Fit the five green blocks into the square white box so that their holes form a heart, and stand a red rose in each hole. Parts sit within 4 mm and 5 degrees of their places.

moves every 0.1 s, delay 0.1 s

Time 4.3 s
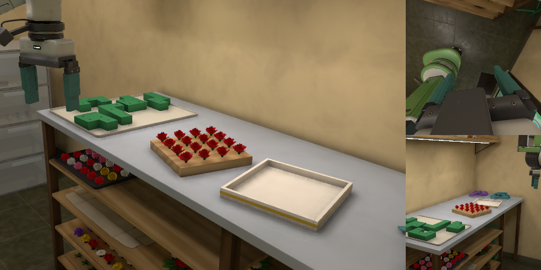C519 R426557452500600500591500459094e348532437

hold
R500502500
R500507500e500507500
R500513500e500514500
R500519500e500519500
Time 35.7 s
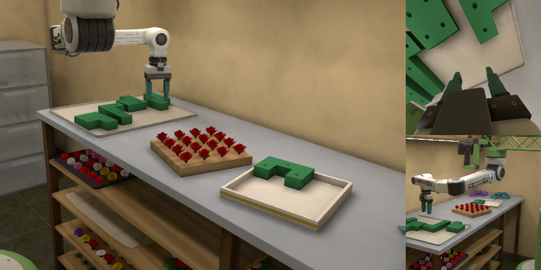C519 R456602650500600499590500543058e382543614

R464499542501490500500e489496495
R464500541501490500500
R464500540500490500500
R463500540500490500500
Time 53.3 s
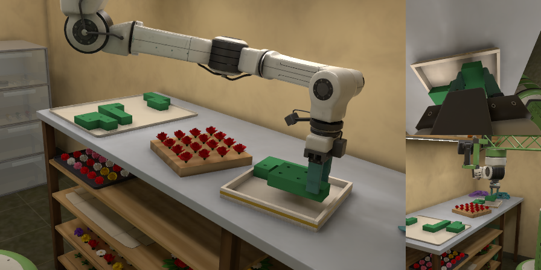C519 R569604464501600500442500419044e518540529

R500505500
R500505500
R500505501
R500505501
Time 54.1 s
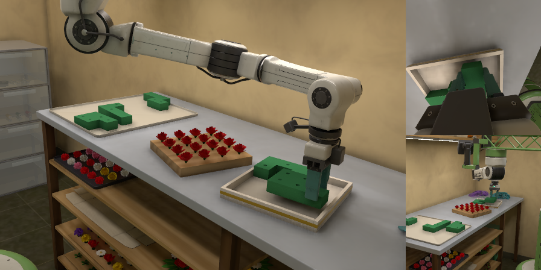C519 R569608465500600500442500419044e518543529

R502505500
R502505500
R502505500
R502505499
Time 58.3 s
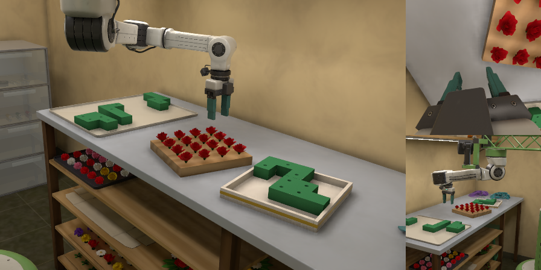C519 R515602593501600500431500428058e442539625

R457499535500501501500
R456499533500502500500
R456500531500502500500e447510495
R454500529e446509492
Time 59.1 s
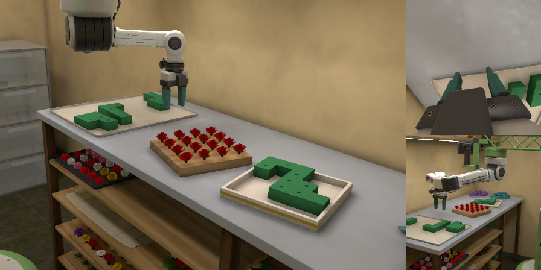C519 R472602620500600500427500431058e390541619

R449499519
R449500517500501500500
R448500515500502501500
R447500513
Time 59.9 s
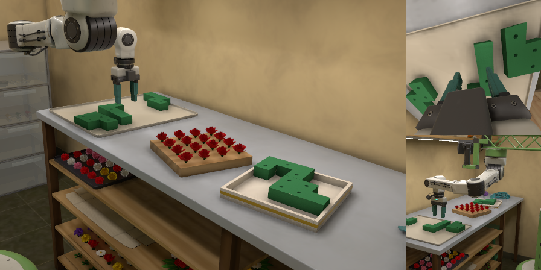C519 R427603630501600500424501435058e354542591

R480514501
R492511500
R496506500
hold
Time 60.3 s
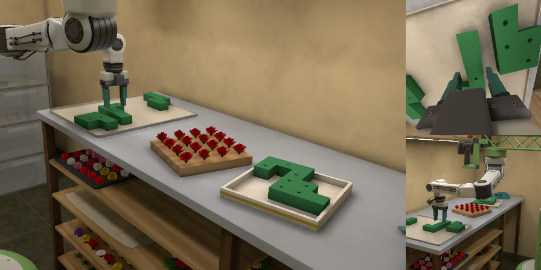C519 R421607630501600500424501435058e351544587

hold
R500500500
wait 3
R500501500
R499503500
R499505500500501501500
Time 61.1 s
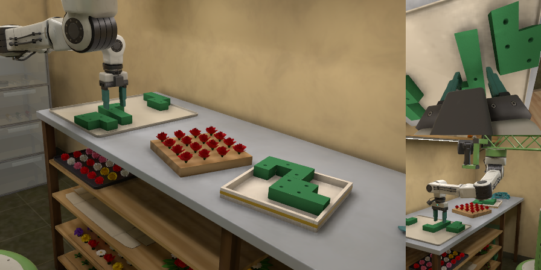C519 R421608630501600500424500435058e351544586

R499505500
R500505500
R500505500
R500505500500500500483
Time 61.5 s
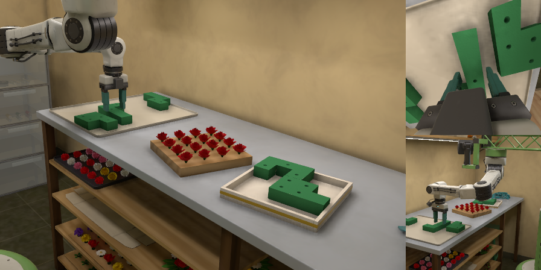C519 R421611630500600500423500436058e351545587

R500505499
R500503499
R500501500
hold
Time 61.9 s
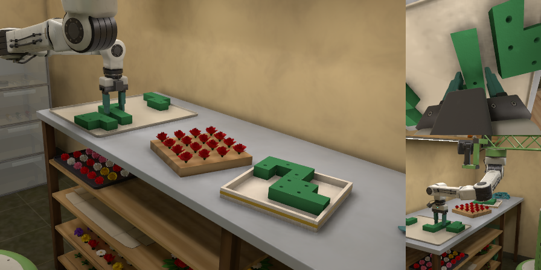C519 R421612630500600500423500436045e351546586

hold
hold
R500500500500500500496
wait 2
R500493500
R500485500
R500478500
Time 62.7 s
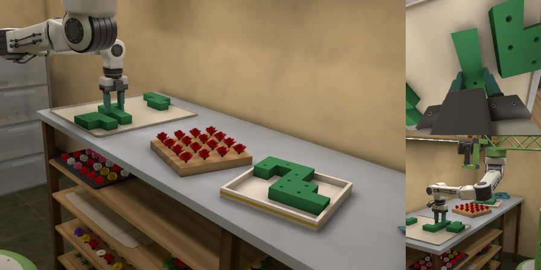C519 R421610630500600500423500436044e351545586

R502473500
R514469499
R528470499500499500500e516483523
R542481498e526488532
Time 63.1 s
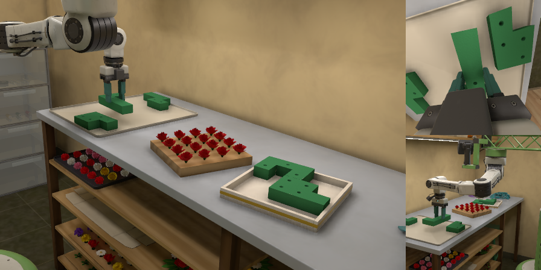C519 R425598630500600500423500436044e354538592

R551492495500498500500e535497536
R555498492e538503535
R555500489500498499500e543504533
R554500486e544511529
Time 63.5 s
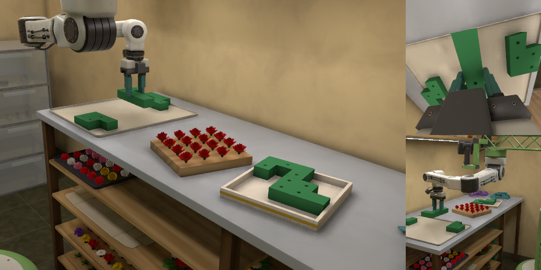C519 R446595628500600500425500434044e370538608

R553500483500498500500
R552500480
R552500478501499500500
R550500476500498499500
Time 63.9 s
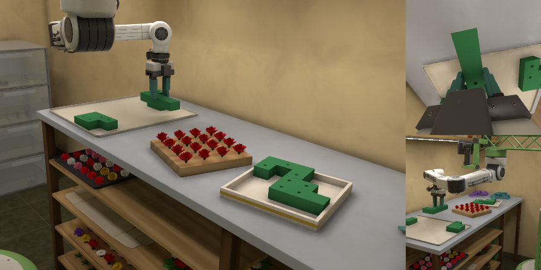C519 R470595621500600500427500432044e391541619

R549500473500498499500
R547499471e552499512
R546499469500499500500
R544499466500498500500
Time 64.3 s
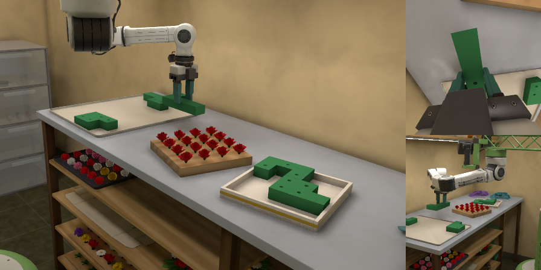C519 R491595610500600500428500430044e413542625

R543500464
R541500462500498499500e553501498
R539500461e551501495
R537499459500498500500e553501491
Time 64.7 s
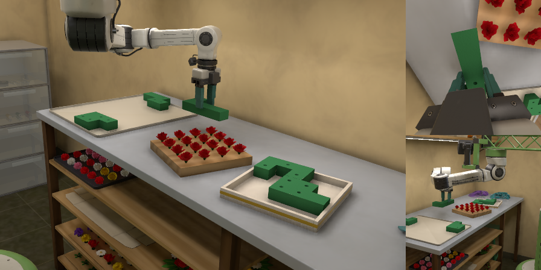C519 R510595595500600500430500428044e437543625

R536500457e552501488
R534500456500499500500e551500485
R532500455500498499500e547501483
R529499453500498499500e547501479
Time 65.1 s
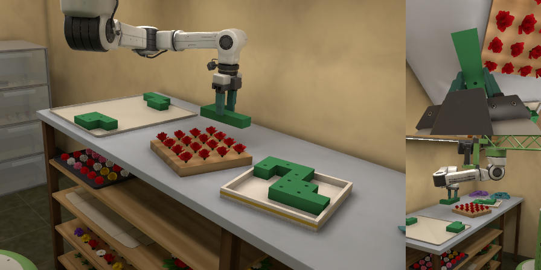C519 R526595576499600500432500427044e459543619

R527499451e546501476
R525500450500499500500e544501474
R523500450500498500500e542501471
R521499448e540500469
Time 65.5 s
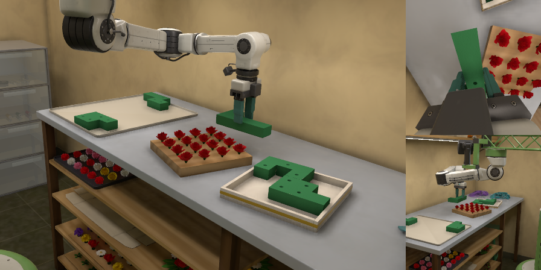C519 R538595556500600501434500425044e479544608

R519499447499498499500e538498467
R516500447
R514500447500498500500
R511500445500498500500
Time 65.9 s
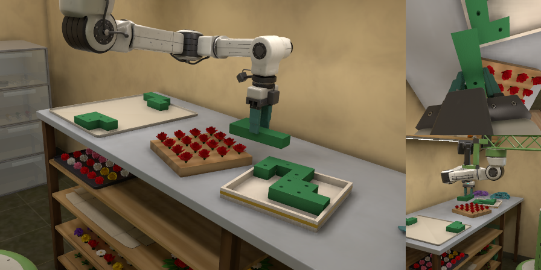C519 R547595533500600500436500423044e496543593

R509499445
R507499445500499499500e526498458
R505500445500498500500e523497458
R502500444500498500500e521498455
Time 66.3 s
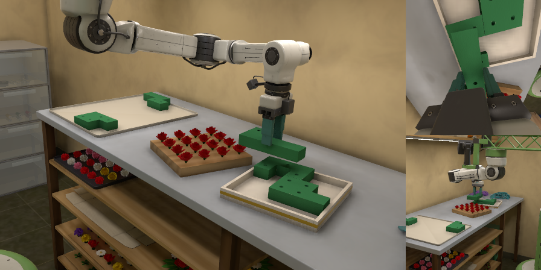C519 R551595509500600500438500422044e508543575

R499500444e518498455
R496499444500498499500e515498455
R495500445e512498455
R493502446499499500500e509500455
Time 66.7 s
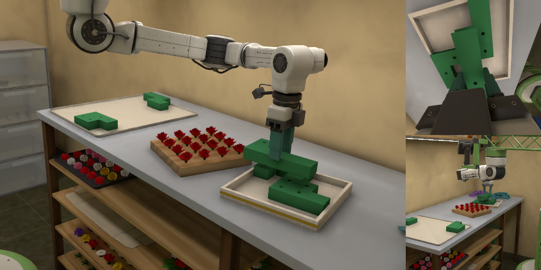C519 R551595485500600501440501420044e515542555

R491506449499499500500e506502458
R492512464
R495515481500499499500
R498512493
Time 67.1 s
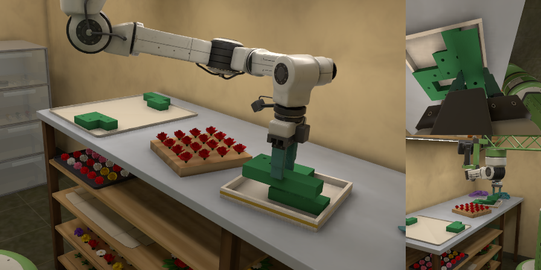C519 R549599466500600500441500419044e517544542

R499507496
R500503499
hold
hold
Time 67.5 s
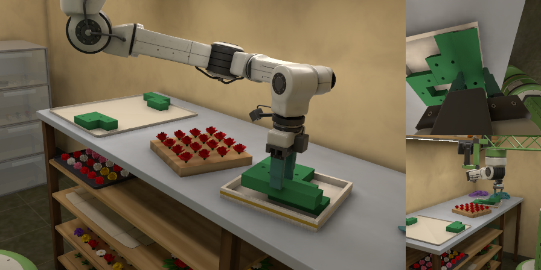C519 R548602465501600500441501419044e517545541

R499499500
hold
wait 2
R500500500
R500502500500500501500
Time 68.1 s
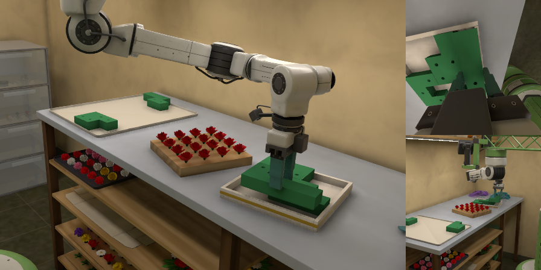C519 R548602465501600500441501419044e517545541

R499503500
R499504499
R500505500
R501506500
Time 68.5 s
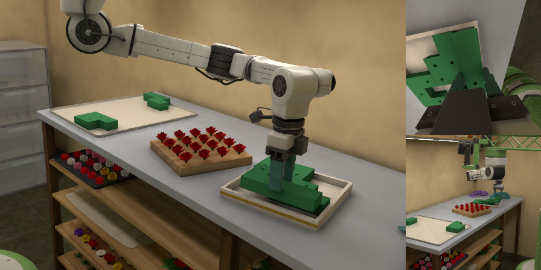C519 R548603465500600500441500419044e517546541

R502505501
R502504501
R502504502
R501505501
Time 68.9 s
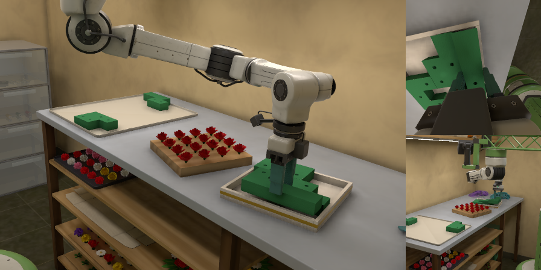C519 R549606465500600500441500419044e516547541

R500505500
R500505498
R501505498
R501505498
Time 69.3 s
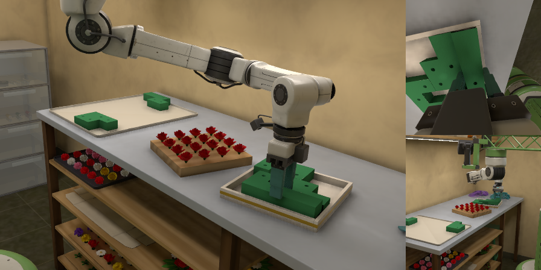C519 R549608465500600500441500419044e516549540

R500504499
R500503500500500500510
R500502500
hold
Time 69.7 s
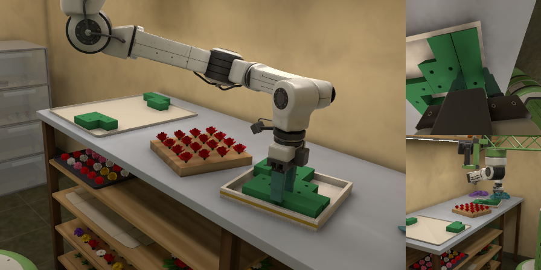C519 R549610465500600500441500419044e516549540

hold
hold
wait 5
R500496500
R499491502500500500503
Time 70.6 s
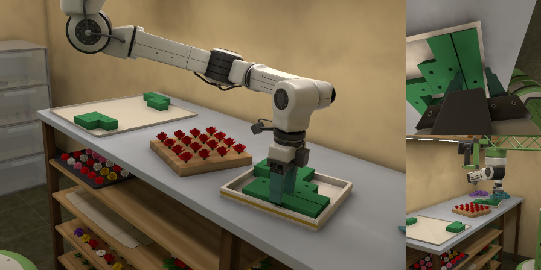C519 R549610465500600500441500419054e516549540

R497483511
R495479523e500489526
R493485538500501500500e497492539
R490494548e492500548
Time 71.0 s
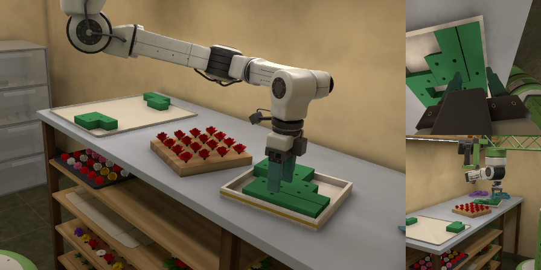C519 R548602472500600500441500419057e516546550

R489499553500501500500e487504553
R488500553500502500500e484504551
R487500554e481502550
R487500553500501501500
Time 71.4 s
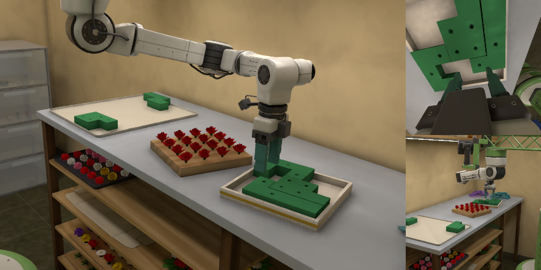C519 R543602491501600500440500420057e510547567

R487499553500502500500
R485500553
R485500553501501501500e469500544
R485500552501502501500e467497542
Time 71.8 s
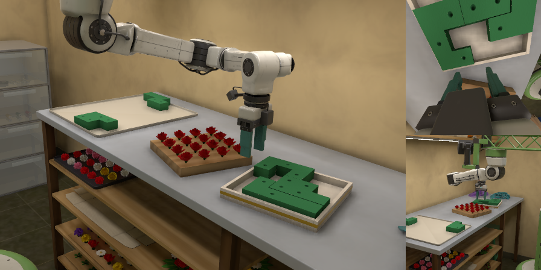C519 R535602517501600500438500422057e495549592

R484499552e464497540
R484499552500501500500e461497538
R483500552500501500500
R482500552500502501500
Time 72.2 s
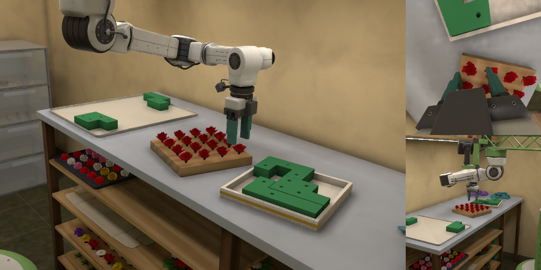C519 R528602540501600500436500423057e477548609

R482500552
R482500551501501500500e454495526
R481499551501501500500e453494523
R480499551500501500500e451494520
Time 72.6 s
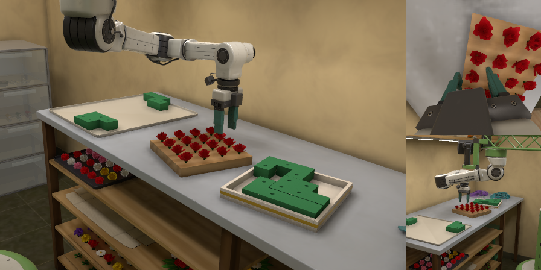C519 R519602562500600500434500424057e457546620

R480500551500502500500e452494516
R480500551e453494513
R479500550500501500500e453494510
R478499550500501500500
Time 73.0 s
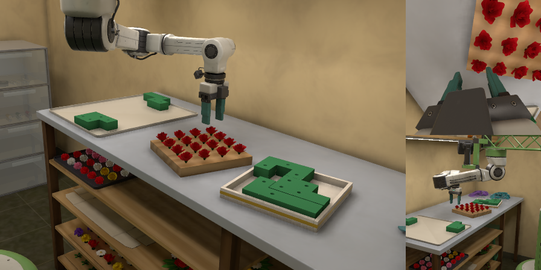C519 R510602584500600500433500426057e435544625

R478499550501502501500
R477500550
R476500549500501500500
R476499549500501500500e463493499
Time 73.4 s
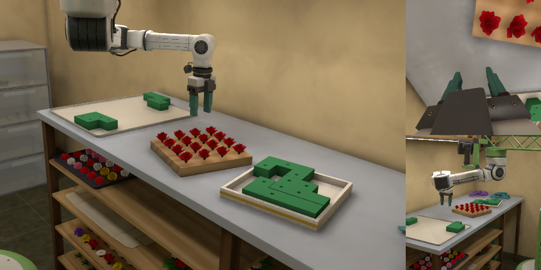C519 R499602605500600500431500427057e417543625

R476500549500501500500e467492498
R476500549500502500500
R475499548
R474499548501501500500
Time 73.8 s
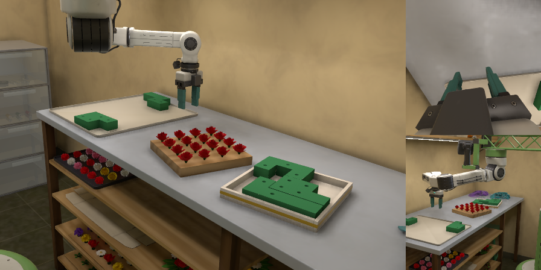C519 R488602626500600499429500429057e404540624

R473500548501501500500e480494496
R473500548501502500500e482500495
R473500547e487508495
R473501547500501500500e491508496
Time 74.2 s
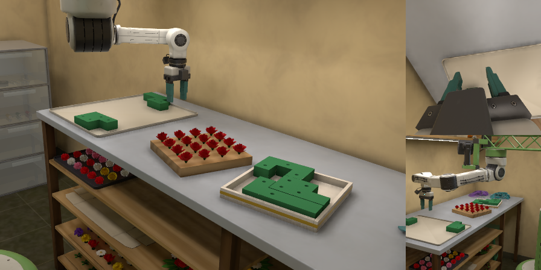C519 R476602647500600500428500431057e397541621

R472501546500501500500
R473503543
R481509531501501500500
R490514517
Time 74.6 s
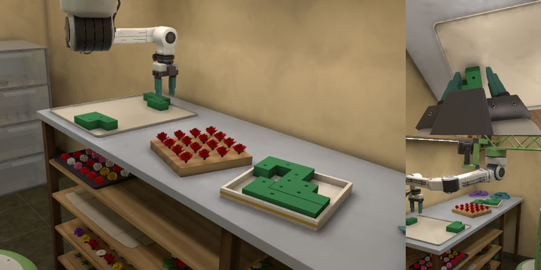C519 R464603666500600499427500431057e395543620

R496512507
R498506503
R499502501
R500501500
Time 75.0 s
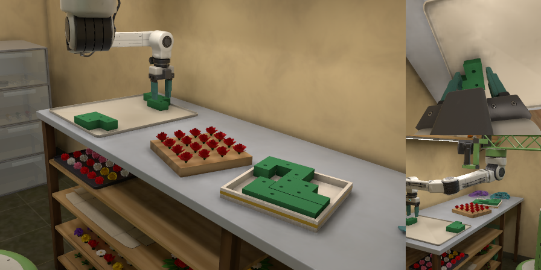C519 R462607669500600500427500432057e395544620

hold
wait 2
R500501500
R500503500
R500505500
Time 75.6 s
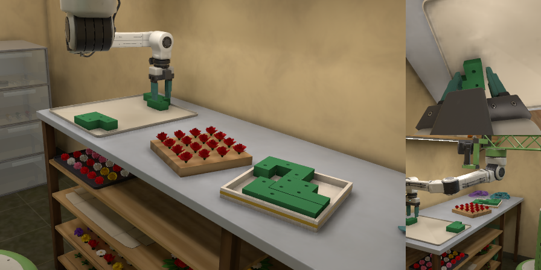C519 R462608669500600500427500432057e395545620

R500505500
R500505499
R500505499
R499505500500500500484
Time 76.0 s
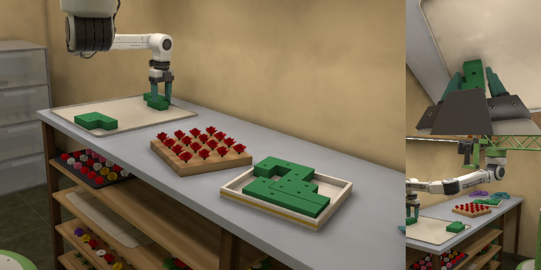C519 R462610669500600500427500432057e395546620

R499504500
R500503500
hold
hold
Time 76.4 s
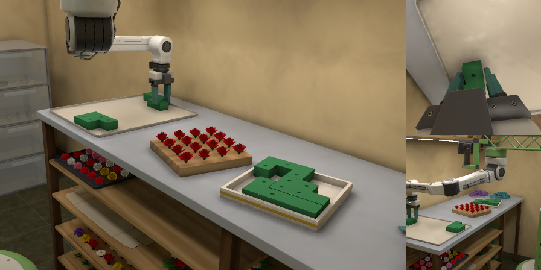C519 R461612669500600500427500432045e395547620

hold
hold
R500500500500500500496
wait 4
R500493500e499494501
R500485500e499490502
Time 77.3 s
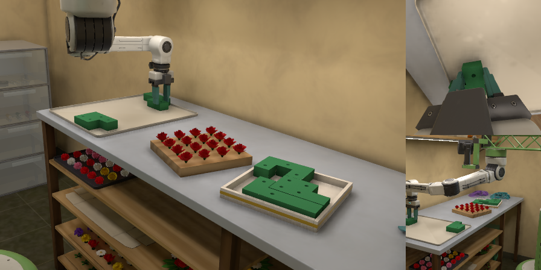C519 R461611669500600500427500432044e395546620

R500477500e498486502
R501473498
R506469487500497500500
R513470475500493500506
